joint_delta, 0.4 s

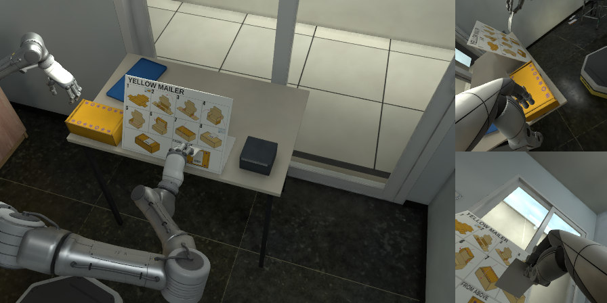R joints 33 75 -62 127 129 58 -63, 635 -300 989, 87 15 -47, 46 8 89, 0, tips 17 43 134, 24 54 135, 6 56 135, -11 50 130. L joints 47 47 -31 90 78 -91 -39, 666 298 934, -7 25 -96, -22 94 26, 59, tips 12 -13 134, 25 -88 136, 7 -89 135, -12 -89 131. Torso joints 751. Base. Camera -37 -855 2090, 53 30 -79, 49 -87 -1

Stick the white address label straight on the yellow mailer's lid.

R542392471557555593347500t497515494i498490496m500496498r500501500 L501501501501501499501499t500500500i500500500m500500500 T498 B500500500
